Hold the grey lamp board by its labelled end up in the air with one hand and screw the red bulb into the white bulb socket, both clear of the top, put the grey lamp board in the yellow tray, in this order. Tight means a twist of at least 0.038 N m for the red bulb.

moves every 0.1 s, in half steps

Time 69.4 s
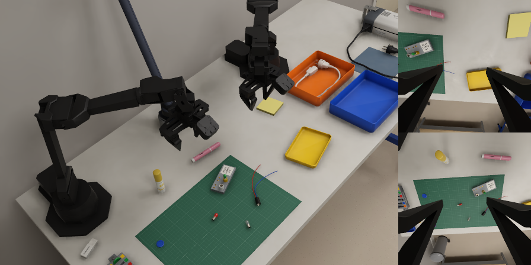C545 R475721458499600500570501571066 L529731504500600501571499571066

R500486500500500496462 L500482500496500500500
R505506488500518496500 L491484495489484505500
R516536470498548496500 L476486487479458512500
R525564452496574496500 L463496478471434519500
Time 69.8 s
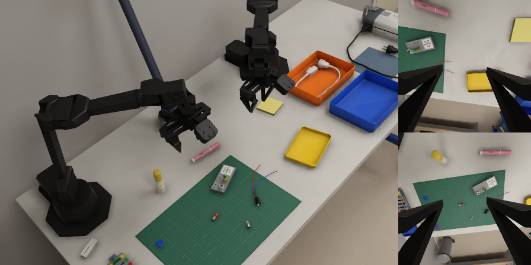C545 R477724456500600500579500561065 L528733502498600499561502579066

R530584443496588496500 L454498474468422525500
R532594442496592496500 L452498470468418529500
R532598442497592495500 L451502469471416532500
R532600444497592495500 L453506468475416535500
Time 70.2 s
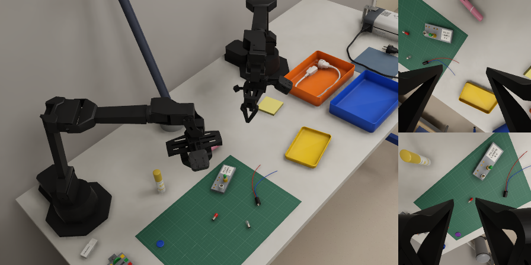C545 R481738448501600497599500515029 L521739497489598483518518597066

R533604441496592493500 L453508468476416537500
R532606444498588492500 L452522466479416539500
R532612446498582492500 L454540465486416540500
R528610453499570494500 L451550464489418541500
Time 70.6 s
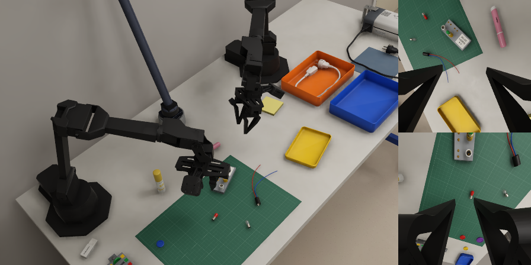C545 R486755440502600496595496468028 L515746492481593469468524592066

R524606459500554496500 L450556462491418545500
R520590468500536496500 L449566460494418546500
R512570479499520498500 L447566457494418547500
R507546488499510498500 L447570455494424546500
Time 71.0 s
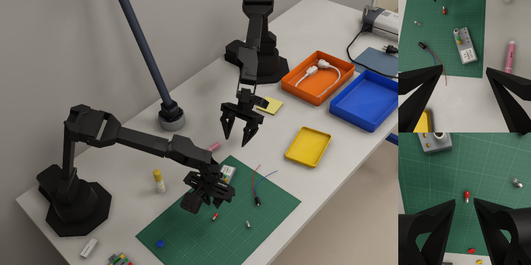C545 R489769435502600495586495450028 L507756486476587457426512566066

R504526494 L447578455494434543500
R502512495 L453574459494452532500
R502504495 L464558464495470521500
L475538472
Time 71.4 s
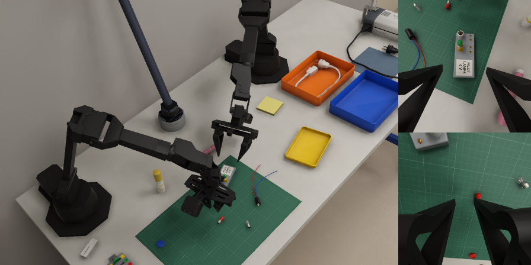C545 R489772435502600495586495449028 L501768480475582449410500544066

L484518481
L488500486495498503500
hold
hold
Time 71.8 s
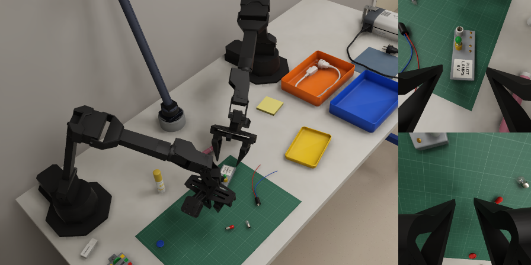C545 R489772435502600495586495449028 L500771479475582449410499543066

hold
R504496496499506498500
R521490483500532496500 L497476490495500503500
R538484468504562494500 L498470492492500502500
R553478454503586492500 L500468491
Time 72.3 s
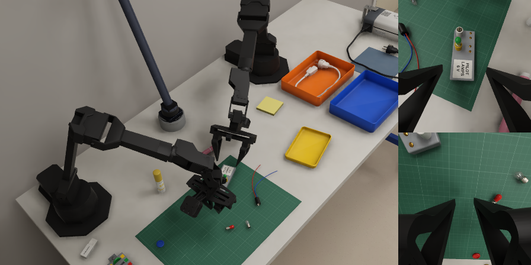C545 R490772433502600495578495438028 L500771479475582449410499543066

R559480448503596492500
R556486450503586492500
R549492455504572494500
R537494466502548495500
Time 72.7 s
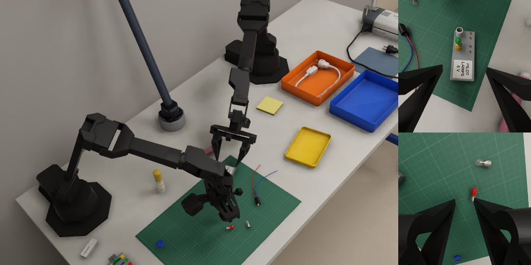C545 R498771426503600495541495409028 L500771479475582448410499543066

R526494476500530496500
hold
hold
hold
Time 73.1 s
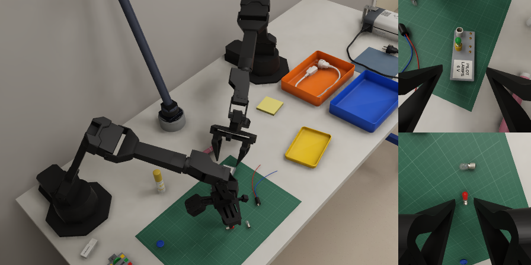C545 R500772424503600495529495404028 L500771479475582448410499543066

hold
R506506499499500498500 L496494482493500499500
R507522501499498498500 L492518475494500496500
R509532500499496498500 L488532472
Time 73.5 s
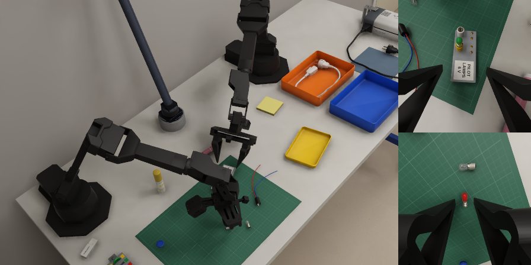C545 R501774424503600495529495404028 L500773478476582448410501543066

R507532501 L487534478
R505524502 L488518481494502501500
R505516502 L489506483
R504508503
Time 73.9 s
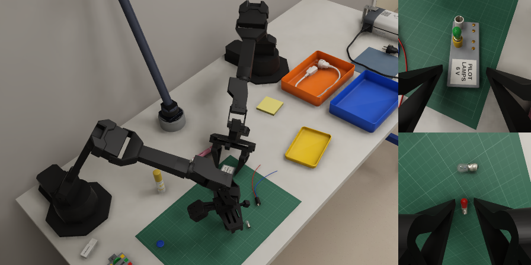C545 R501779424503600495530495405028 L499779477476582448410501543066

R503504501 L493490486
hold
R503496501
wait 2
R503494501499498498472 L494482487494500501460
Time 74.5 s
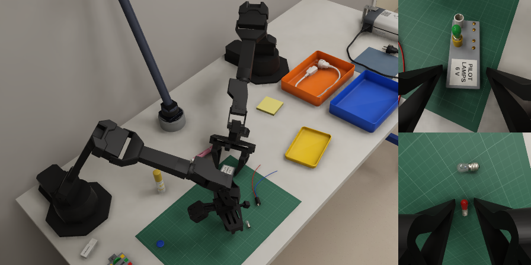C545 R501780424502600495530495405028 L499780477476582448410501543066

L495482489494500501460
L495482489495500503460
L495482489495500503460
L495482489495500503460
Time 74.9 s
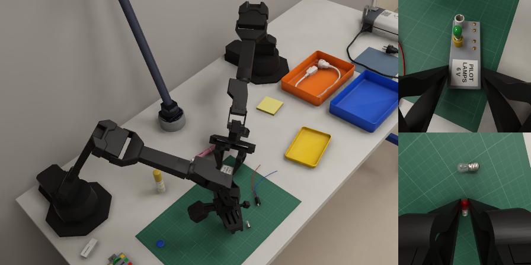C545 R501780424502600495530495405010 L499780476476582448410501543045

L495482489494500501490
L496482488494500501490
L496484491496500500490
L496484491
L496484491496500502500
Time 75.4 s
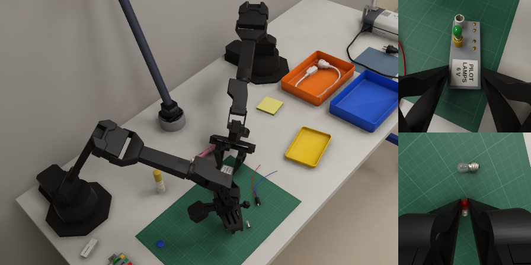C545 R501780424502600495530495405010 L499780476476582447410502543045

hold
hold
hold
R509450500502498495500 L496438488492500502500
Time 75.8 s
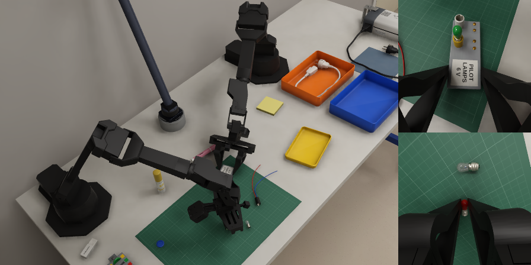C545 R501780424502600495530495405010 L499780476476582447410501543045

R512412501507494492500 L496396487487502502500
R507396510520486499500 L497354495486504503500
R503392521531478505500 L498318501483506502500
R499392530543470506500 L501312515485508501500
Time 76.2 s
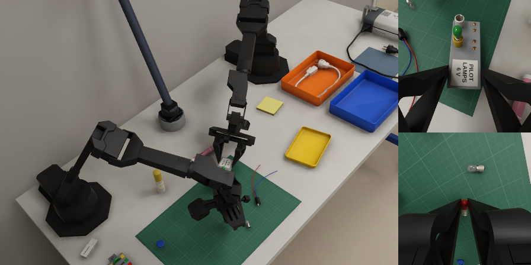C545 R500772426497600506538507408010 L499769478476582448411502545045

R495398536549466505500 L503326525487510500500
R493410539552464501500 L504352527489510501500
R489424541555464498500 L503380523489508501500
R491432545557462494500 L504408518
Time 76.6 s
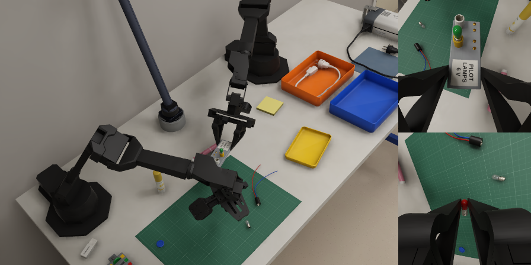C545 R499760433491594533555532423010 L499754482474582448413504550045

R494438546557462489500 L504428512
R494442546557464485500
R494446546557466481500
R494448546558468478500
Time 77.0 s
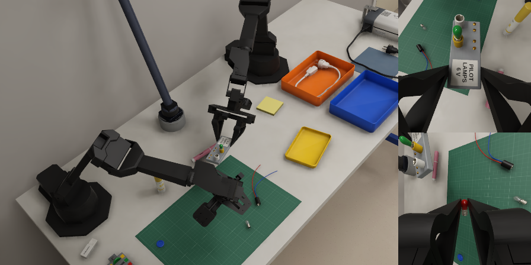C545 R497753440488581558571548448010 L499752483474581448413504550045

R491448545558468473500
R492448546559470471500
R492448546559472466500 L503452501
R493452548560474464500
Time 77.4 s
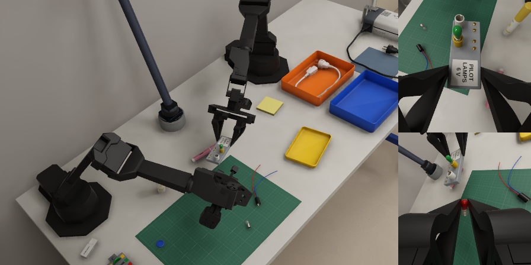C545 R496746447487562578585547477010 L500752483474582448413504550045

R492454551558476460500
R492458555559478457500
R491462558558480456500
R488464562559484453500
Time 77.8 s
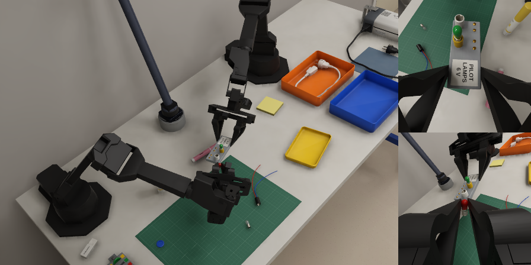C545 R495742455488538592596530500010 L500752483474582448413504550045

R487468564557486452500 L503452501490502503500
R486474567553490454500
R489478568546494457500
R490488561534496470500
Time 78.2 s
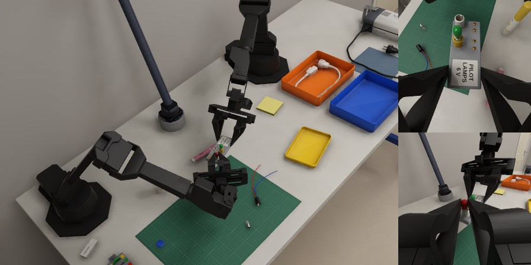C545 R493740465489515598599505510010 L500752483473582449414504551045

R494494550
R497496535509500491500
R499494521
R499492512
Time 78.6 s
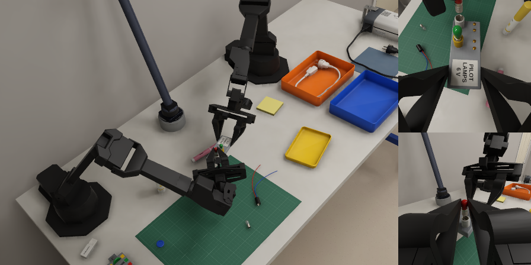C545 R492741470489510599599500511010 L500752483473582449414504551045

hold
hold
hold
R503478501504504494500 L499460498492500502500
R504472498505506493500 L498466496
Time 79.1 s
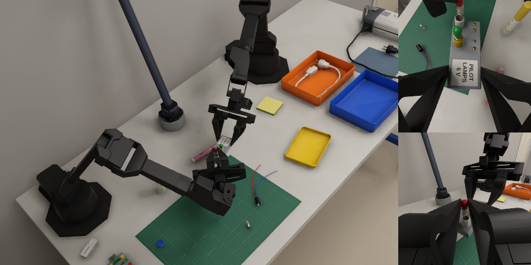C545 R492741470489509599599500511010 L500752483473582449414504551045

hold
R503474496503506492500 L496466496
R503474496
R501474497501504493500
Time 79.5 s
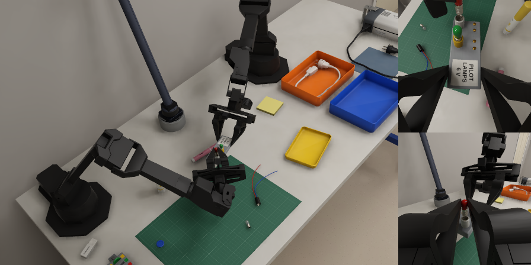C545 R492741470491507599600500509010 L500752483474582449414504551045

hold
hold
R500480500503504496500
R500488500506504499500
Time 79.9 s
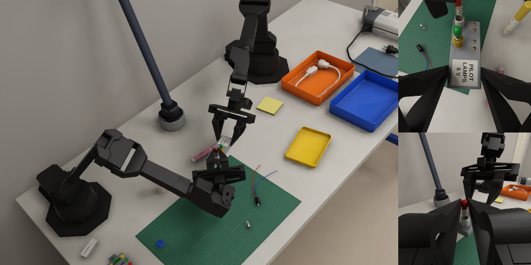C545 R492741470492506599600500508010 L500752483474582449414504551045

R501490502508502498500
R504490503
R504496503504498496500
R501498502504496496500
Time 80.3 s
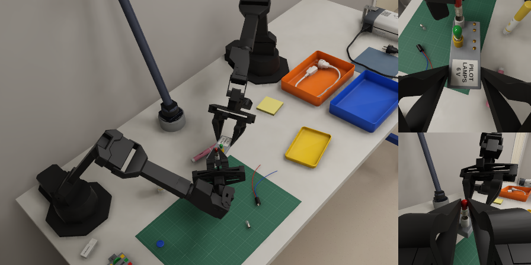C545 R493742470493504600600501507010 L500752483474582449414504551045

R501496502
hold
hold
hold
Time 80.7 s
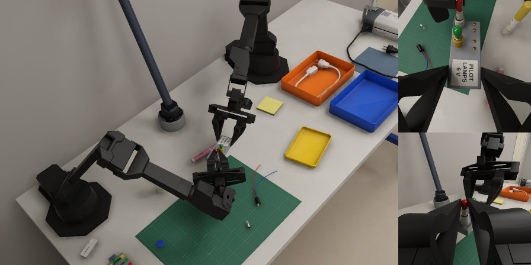C545 R492743470492503600600500508010 L500752483474582449414504551045

R501478502498500496500
R501472502
R499474503496502497500
R499478503
R498480501
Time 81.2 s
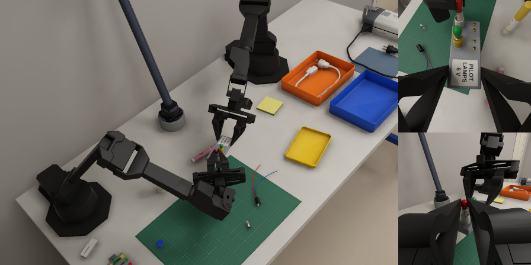C545 R492743470492503600600502508010 L500752483474582448414504551045

R500478500496504493500
hold
hold
R499476498496502493515
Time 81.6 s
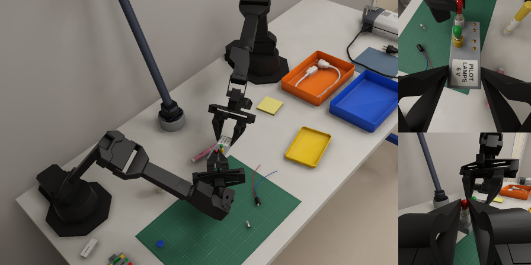C545 R492743470493503600600502507010 L500752483474582449414504551045

hold
hold
hold
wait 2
R503474483499500489500 L496468496
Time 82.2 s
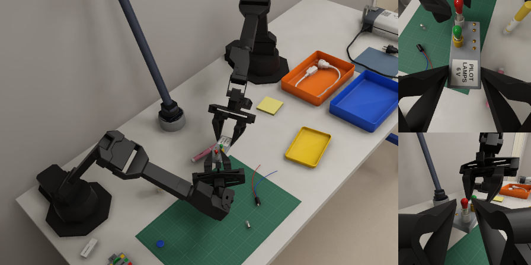C545 R492744470493504600600502507025 L500752483474582448414504551045

R503476470499496480500
R506474468493488454500
R507478474487478428500
R508482485482470409500
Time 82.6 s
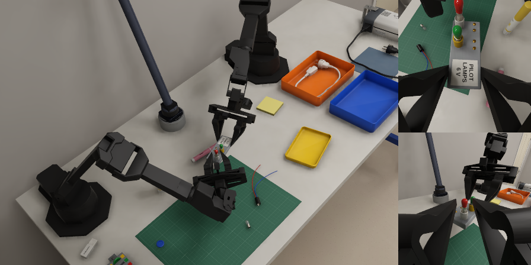C545 R493742466490509599598485512025 L500752483474581448414504551045

R507482492480464401500
R507482496481458398500
R506482499481454398500
R506482499483450399500
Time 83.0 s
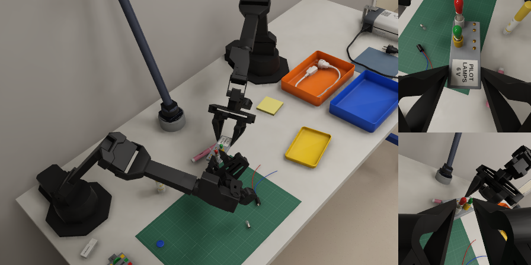C545 R494741465480527594573440533025 L500752483474581448414504551045

R504478500486446400500
R503464501487442397500
R502448504487438397500
R500446504488436399500
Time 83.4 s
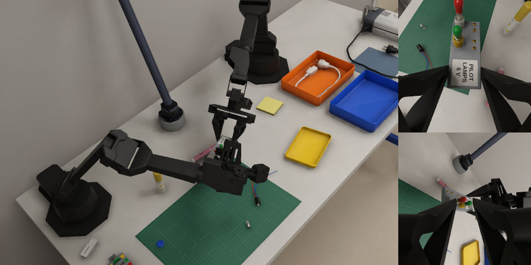C545 R494740465473546584520417552025 L500752483474581448414504551045

R498444505489432401500
R498444505490428402500
R498442505489424405500
R499444507490422407500
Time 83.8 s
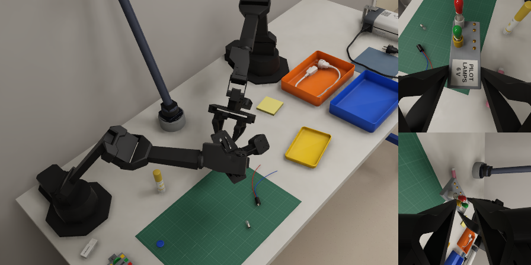C545 R495739465470564571461424552025 L500752483474581448414504551045

R499446507489420410500
R498450505489416414500
R498452505489414419500
R496452506489410423500
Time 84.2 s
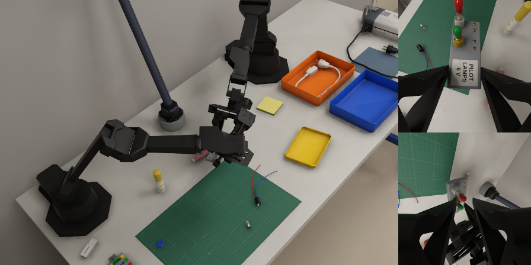C545 R494739465471578555416451525025 L500752483474581448414504551045

R496450506490408425500
R496450506489406428500
R496452506488404430500
R496454504486402436500
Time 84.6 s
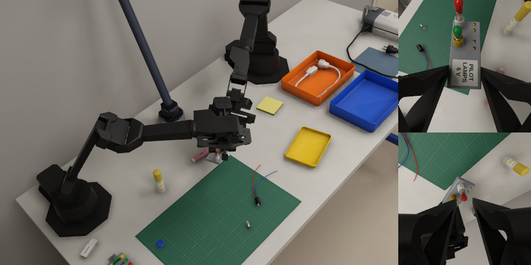C545 R494738466476590537404484478025 L500752483474581448414504551045

R494454505483400439500
R494454505481398443500
R495456507480398445500
R495458507477396449500
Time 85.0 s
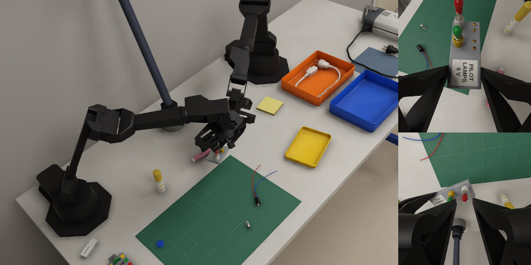C545 R494737466486597519429503430025 L500752483474581448414504551045

R495460507475398454500
R494460505474400457500
R494462505475408463500
R495460503480430470500
